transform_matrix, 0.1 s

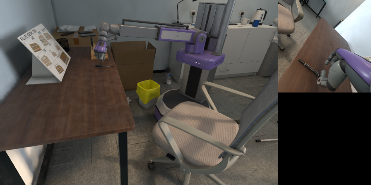R 778 -298 796, 6 -9 -99, 73 69 -1, 6, tips 18 30 104, 18 66 105, 6 36 87, -9 32 78, -18 32 70. Base. Camera 1380 673 1229, -61 -60 -52, -71 70 3
matrix: -0.685 0.726 0.062 0.778 0.721 0.688 -0.087 -0.298 -0.106 -0.015 -0.994 0.796; gripper: 0.006; thumb: 0.018 0.030 0.104; index: 0.018 0.066 0.105; middle: 0.006 0.036 0.087; ring: -0.009 0.032 0.078; little: -0.018 0.032 0.070
base: 0.000 0.000 0.000

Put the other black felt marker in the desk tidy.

matrix: -0.707 0.707 0.015 0.777 0.707 0.707 -0.029 -0.302 -0.031 -0.009 -0.999 0.804; little: -0.018 0.032 0.071
